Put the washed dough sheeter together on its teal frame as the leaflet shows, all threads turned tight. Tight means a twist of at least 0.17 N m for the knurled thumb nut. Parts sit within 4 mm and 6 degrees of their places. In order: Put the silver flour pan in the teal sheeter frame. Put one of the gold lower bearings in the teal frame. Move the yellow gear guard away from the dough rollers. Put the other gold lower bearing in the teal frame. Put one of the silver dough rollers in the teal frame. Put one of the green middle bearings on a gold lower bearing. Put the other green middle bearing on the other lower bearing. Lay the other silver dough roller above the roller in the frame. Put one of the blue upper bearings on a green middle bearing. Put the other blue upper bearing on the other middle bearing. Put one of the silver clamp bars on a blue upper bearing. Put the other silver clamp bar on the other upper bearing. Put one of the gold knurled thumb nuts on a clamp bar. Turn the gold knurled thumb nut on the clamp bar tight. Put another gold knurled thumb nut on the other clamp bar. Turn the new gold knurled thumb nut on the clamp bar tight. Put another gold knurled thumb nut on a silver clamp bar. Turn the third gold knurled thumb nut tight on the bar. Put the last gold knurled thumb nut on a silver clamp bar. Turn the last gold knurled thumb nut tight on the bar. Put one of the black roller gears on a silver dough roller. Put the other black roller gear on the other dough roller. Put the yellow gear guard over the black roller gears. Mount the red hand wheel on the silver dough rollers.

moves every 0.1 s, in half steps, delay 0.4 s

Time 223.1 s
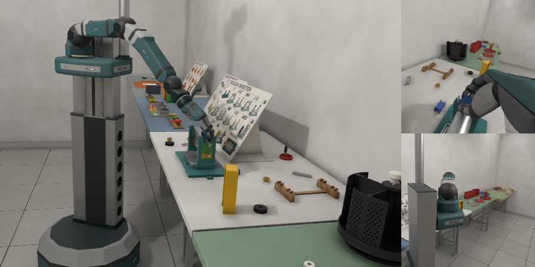C516 R512597602553584511527496404018t516530624i521563625m504563625e418505669

R500502500
hold
hold
hold
R500504500498498502500
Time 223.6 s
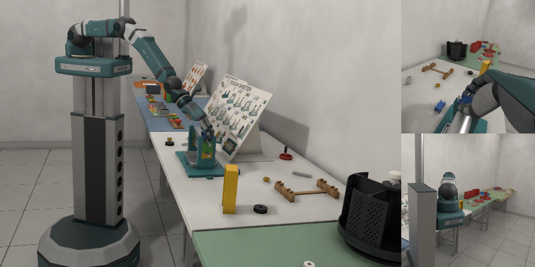C516 R512597602553584511527496404018t516530624i521563625m504563625e418505669

R500508500498496504500
R500508500500496504500
R500506500
R500504500500500500500
R500504500t499513496i500491497m500496499
Rt500504499i500497499m500499500
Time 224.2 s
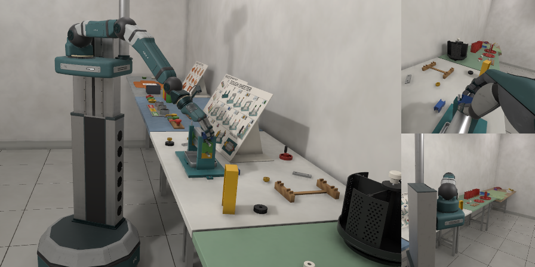C516 R512598602552585511528495404018t516530624i521563625m504563625e418506669

R500506500t500499500i500501500m500501500
Rt500497500i500503500m500503500
Rt499495500i500505500m500505500
Rt497492500i500507500m500507500
Rt496491500
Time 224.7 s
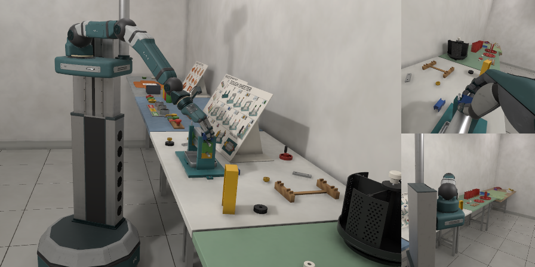C516 R512599602551585511529496404019t517530624i521564625m504564625e418507669

Rt496492500i500503500
Rt495493500
Rt495495501
R498494502t494496501
R498472502
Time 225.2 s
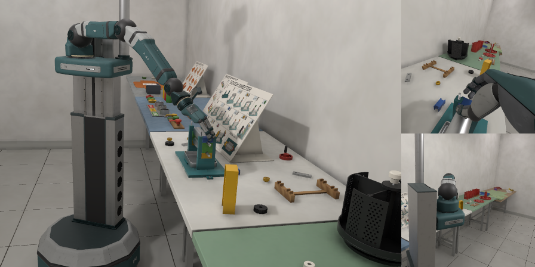C516 R512599602551585511529496404033t518523624i521572625m504571625e418507669

R498446500t495498500
R498418500500500500500t500502500
R494406501506504501500t503503500
R486408502514508504500t503504500
R477432503520512504500
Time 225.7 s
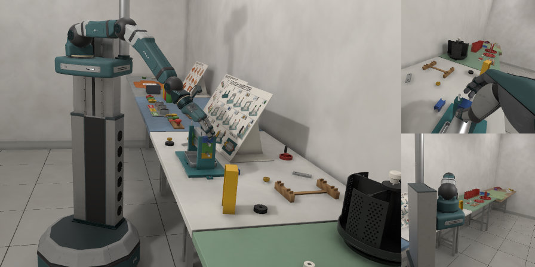C516 R512595602551585512529496404039t512518625i521572625m504572625e418502669

R471476505526518505500
R467512504527522507500
R465528504527522507500
R465532506527522507500
R463532508527524509500
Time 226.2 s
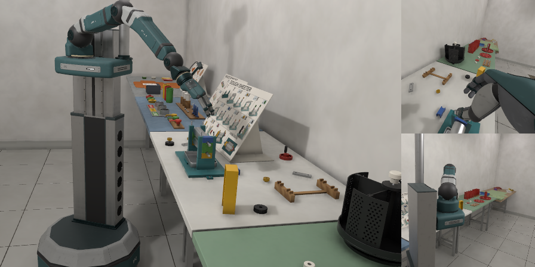C516 R508574603551584517521507402036t514521625i521572625m504572625e414486671

R463530508527524509500
R463528508525524509500
R461526507523526509500
R459526507523526509500
R459526509523526511500
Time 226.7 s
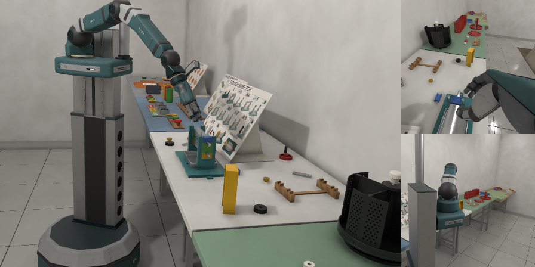C516 R499582605550582528498533406035t515522625i521572625m504572625e412487669

R460524511523526511500
R460524511523526513500
R458522511521528513500
R458520511521528513500
R458518511520526515500
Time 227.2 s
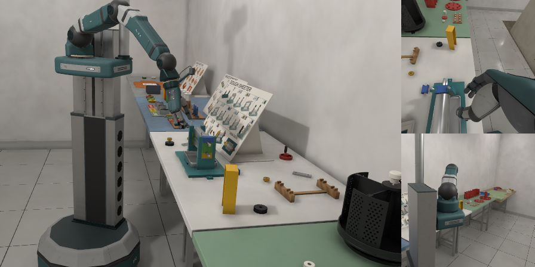C516 R488589608551580533472552419035t515522625i521572625m504572625e411488668

R458516513518526514500
R458516513518528514500
R458514515518528516500
R458512515516528516500
R458512515516528516500
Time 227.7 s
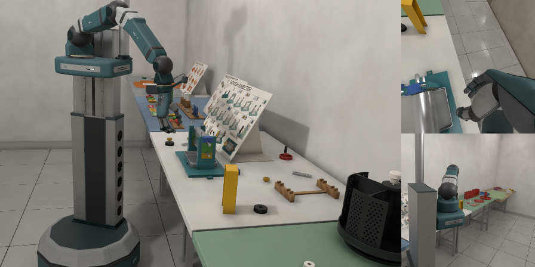C516 R477595611550579535446560441035t515522625i521572625m504572625e410490666

R458510517516528518500
R458508517516528518500
R458508517514528520500
R458506517514526520500
R458502517514526520500
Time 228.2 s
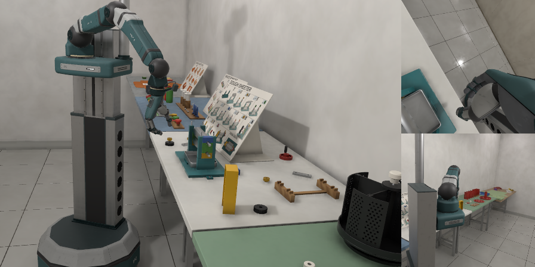C516 R465599615548581534425557468035t515522625i521572625m504572625e409491664

R457500519511526522500
R459500519511526524500
R459498519511526524500
R459498519511526524500
R459496519511526526500
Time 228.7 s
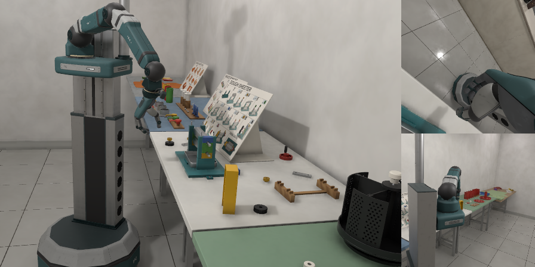C516 R453600619541585532410544497035t515522625i521572625m504572625e407492662

R459494519509524525500
R459492519509522525500
R464490518509522525500
R470490516507518523500
R476492513506514517500
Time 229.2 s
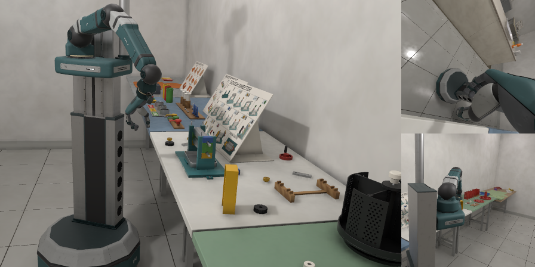C516 R441600625529590532405522524035t515522625i521572625m504572625e406494660

R483494508503510512500
hold
hold
hold
B500500501
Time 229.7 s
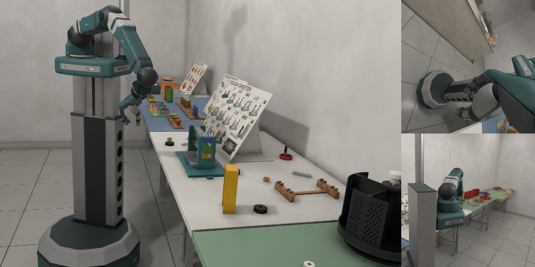C516 R432597629517593534409502541035t515522625i521572625m504572625e405495659

B502500507
B504500516
B507500526
R502500502 B509500535
B511500544
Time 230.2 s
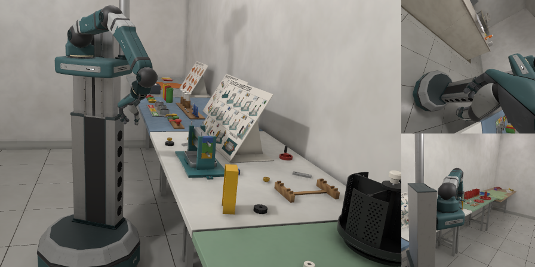C516 R432597629515593534409500541035t515522625i521572625m504572625e406495659

B513501552
B515501559
B517501564
B518501569
B519501574
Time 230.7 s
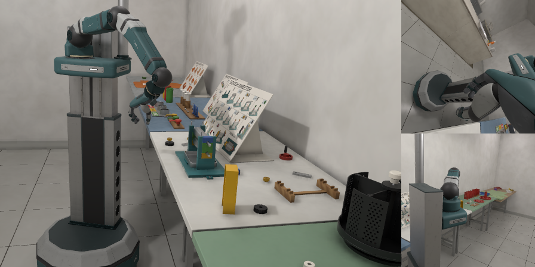C516 R446597636510593536404500527035t515522625i521572625m504572625e416495662

R502500502 B520501577
B520502579
B520502580
B520502579
B520502577
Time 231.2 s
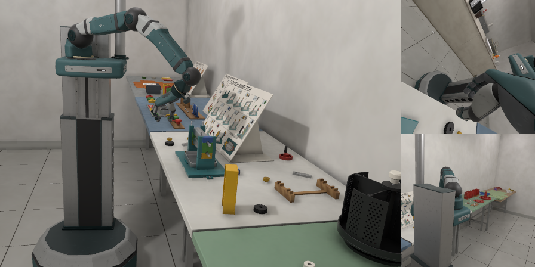C516 R469597654500593537400500501035t515522625i521572625m504572625e433495670

B520502574
B519501570
B517501566
R498498498 B515501562
B514501556
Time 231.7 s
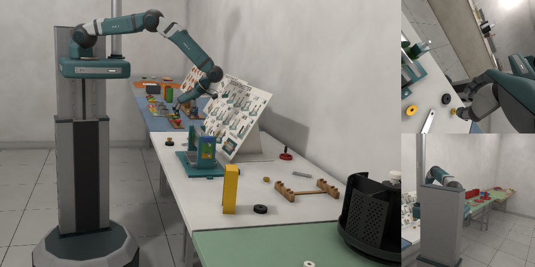C516 R488597680489593535404500471035t515522625i521572625m504572625e448496685

B512501548
R500500498 B510501538
B508501530
B505501521
B503501512
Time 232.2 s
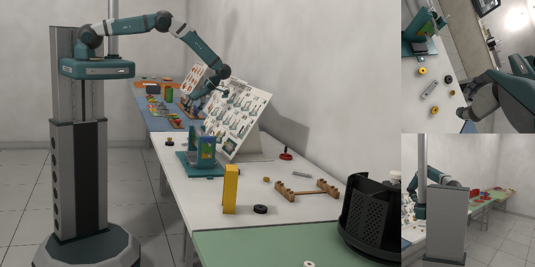C516 R496597703482593532413500450035t515522625i521572625m504572625e456495699

R498500496 B503501503
B509500495
B519500488
B531500482
B541499476
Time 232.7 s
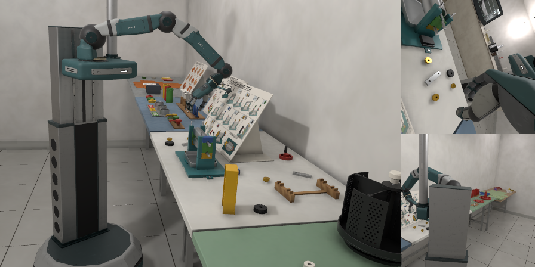C516 R498597710480593531417500444035t515522625i521572625m504572625e459495703

B550499470
B556498468
R500500496 B561498465
B565498465
B566498464
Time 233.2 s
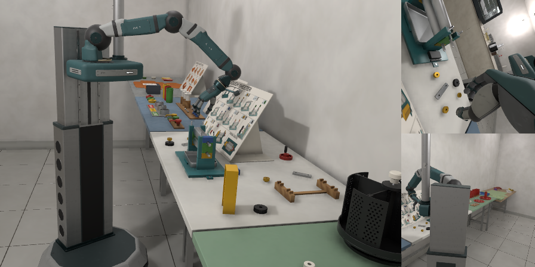C516 R510597688482593532413500450035t515522625i521572625m504572625e471495683

B565497464
B563498466
B558498470
B552498472
B544498477
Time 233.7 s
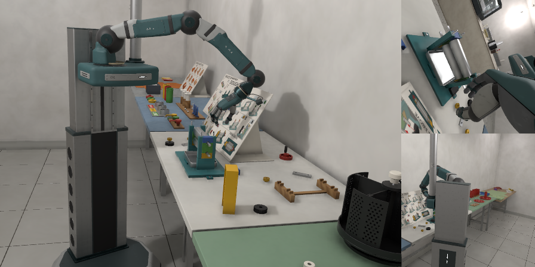C516 R530597642486593534408500462035t515522625i521572625m504572625e490495643

B534499483
R500498504 B523499489
B513499495
hold
hold
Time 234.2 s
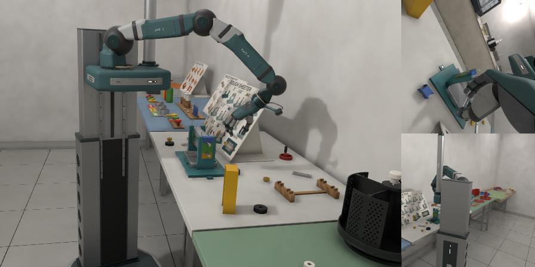C516 R541597606489593536404500471035t515522625i521572625m504572625e501495611

hold
hold
hold
hold
hold
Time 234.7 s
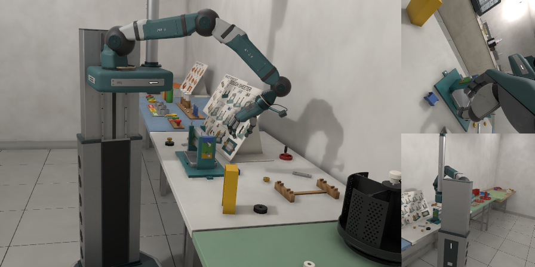C516 R542597603490593536404500472035t515522625i521572625m504572625e503495608

R498516498 B500500500
R497536494
R497554490502500500500
R497562488502502500500
R495566487
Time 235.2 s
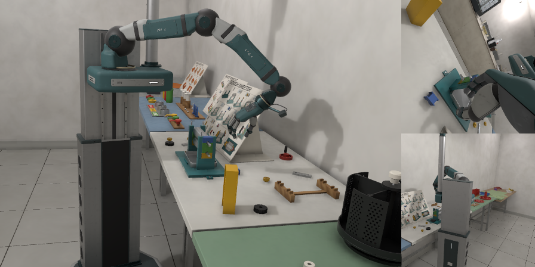C516 R542598602490593536404500472035t515522625i521572625m504572625e503496608

R495562489502502500500
R497550492
R499536494
R498518498
hold
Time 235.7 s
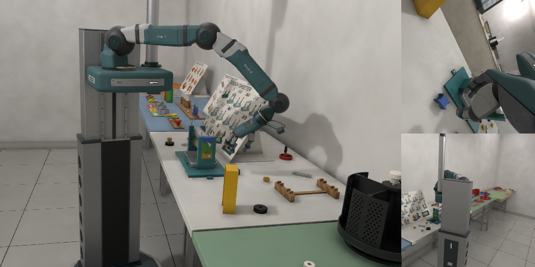C516 R541615599489592537404500473035t515522625i521572625m504572625e505510605

R498500500
hold
hold
hold
R500516500
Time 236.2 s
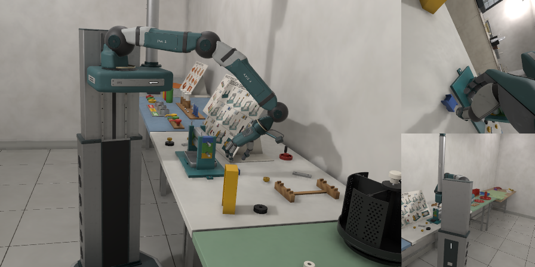C516 R541620599490592538404500473035t515522625i521572625m504572625e505515604

R500536500
R500542500
R500540500t501501500
R498532500t501506499i500496500m500499500
R498524500t500501500i500499500m500501500
R500516498t500507499i500496499m500498500
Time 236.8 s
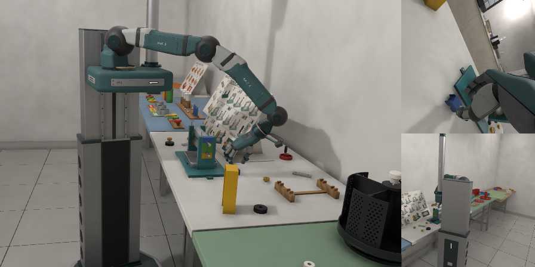C516 R541626599489592538404500473035t515522625i521572625m504572625e505521604

R500510498t500499500i500499500
R500504500
Ri500501500
Rt500503500i500496500m500496500
hold
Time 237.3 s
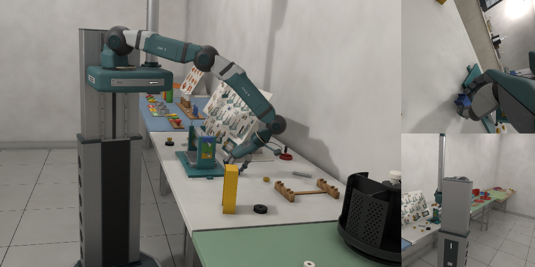C516 R541632598489592538404500473028t515527624i521569625m504570625e504528604

Rt500504500i500496500m500496500
Rt500503500i500495500m500496500
Rt500503500m500496500
Rt500499500i500501500m500495500
Rt500504499i500498499m500500499
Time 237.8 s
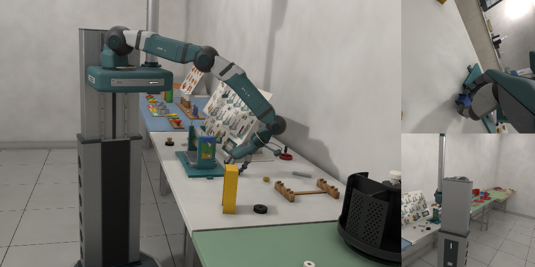C516 R541632599490592538404500473023t515528624i521565625m504566625e504528605

Rt501511497i499493498m500498499
Rt501518495i499489497m500497498
Rt501518495i499489497m501495498
Ri500488496m501494498
hold
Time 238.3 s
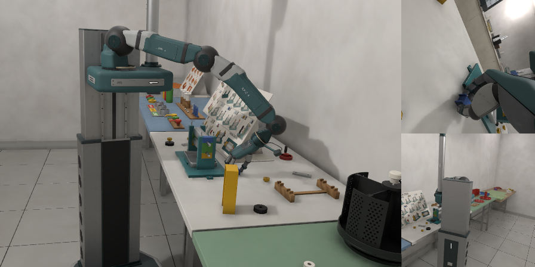C516 R541632599490592538404500473020t515529624i521563625m504564625e504528605

hold
R500476500t502517495
R500448500
R500424500
R500408504502496498500
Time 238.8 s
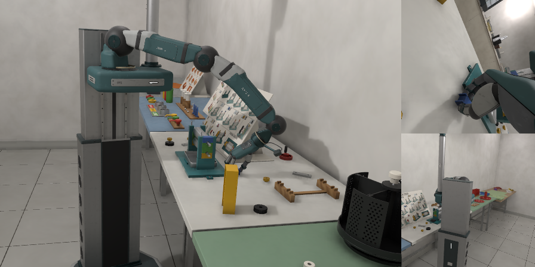C516 R541632599490592538404500473018t515530624i522563625m505564625e504528605

R501402510507490495500
R502408516509484491500
R501440524512478487500
R503476529514474486500
R503496529516472486500
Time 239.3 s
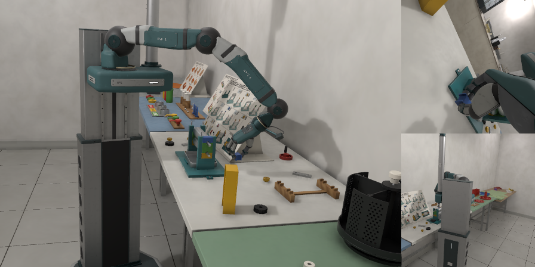C516 R541612600491592539405503470018t515530624i522563625m505564625e504505605

R503502529516470484500
R501504528516470484500
R501502528514470484500
R499502528514470484500
R499502528512470485500
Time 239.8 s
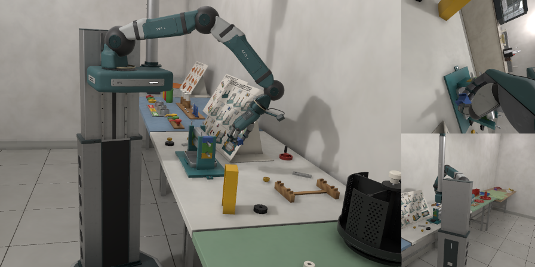C516 R542604607492587549416521450018t515530624i522563625m505564625e502492609

R499502528512470485500
R499500526512470485500
R497500526512468485500
R497500526510468483500t503517495
R497500526510468485500
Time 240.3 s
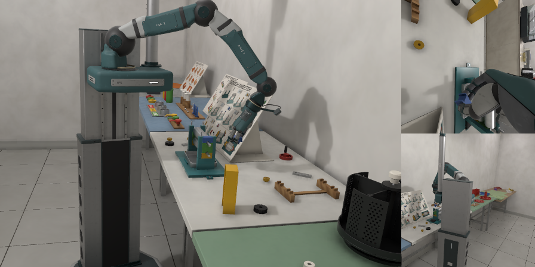C516 R542604616489581557438540432018t515530624i522563625m505564625e500485614

R497498526510468485500
R497498526510468485500
R495496526508468487500
R495496524508468487500
R493498523508468485500
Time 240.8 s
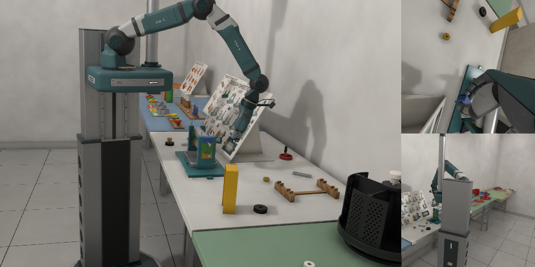C516 R541604624482577561468554422018t516530624i522563625m505563625e498480618

R493496523506468485500
R493496523506466487500
R495496522506466487500
R493496521506468487500
R491494521504468486500
